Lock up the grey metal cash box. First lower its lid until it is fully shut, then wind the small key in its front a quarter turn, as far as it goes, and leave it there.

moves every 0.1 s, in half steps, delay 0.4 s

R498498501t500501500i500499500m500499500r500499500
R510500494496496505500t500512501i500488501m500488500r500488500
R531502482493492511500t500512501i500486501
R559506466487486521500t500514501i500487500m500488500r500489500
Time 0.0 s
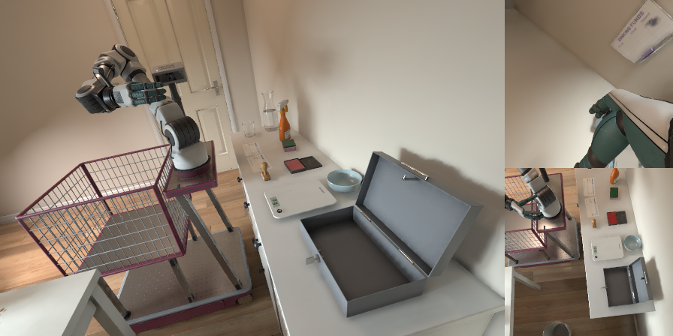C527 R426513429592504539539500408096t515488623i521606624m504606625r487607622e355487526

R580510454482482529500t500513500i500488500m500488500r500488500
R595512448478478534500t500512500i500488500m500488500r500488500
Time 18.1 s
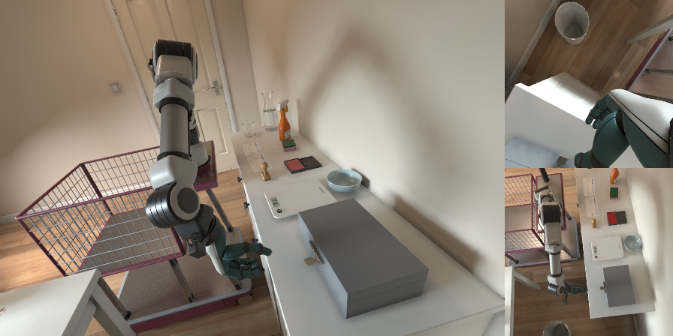C527 R487605336587547517452587505050t515514624i521579625m504580625r488580621e450500407

hold
hold
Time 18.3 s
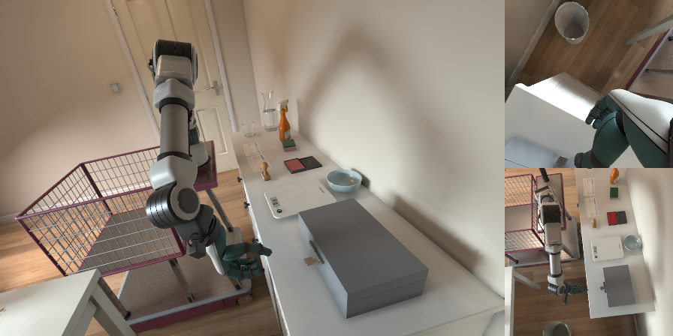C527 R487605336587547517452587505050t515514624i521579625m504580625r488580621e450500407

hold
hold
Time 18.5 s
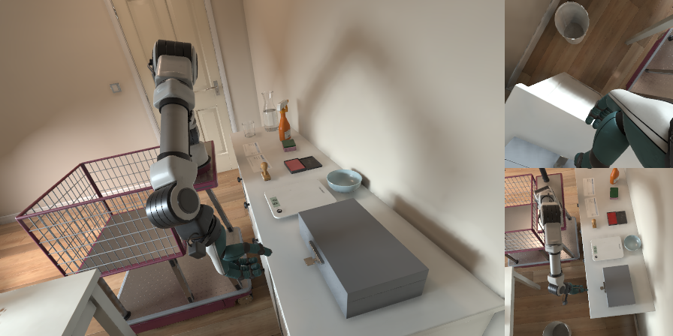C527 R487605336587547517452587505050t515514624i521579625m504580625r488580621e450500407

hold
hold
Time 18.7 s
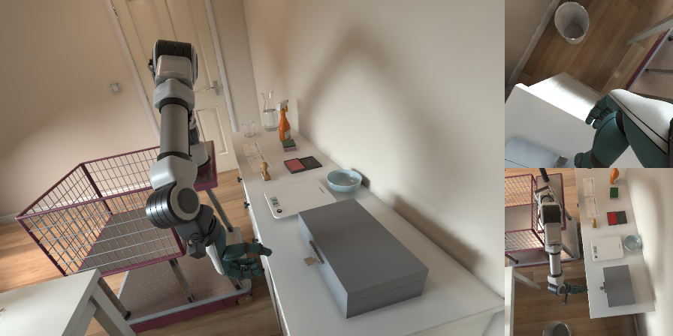C527 R487605336587547517452587505050t515514624i521579625m504580625r488580621e450500407

hold
hold
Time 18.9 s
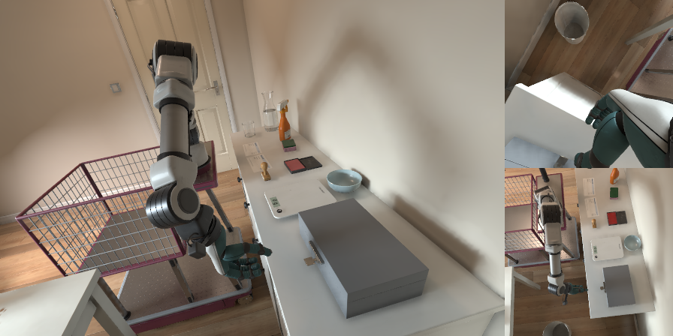C527 R487605336587547517452587505050t515514624i521579625m504580625r488580621e450500407

done
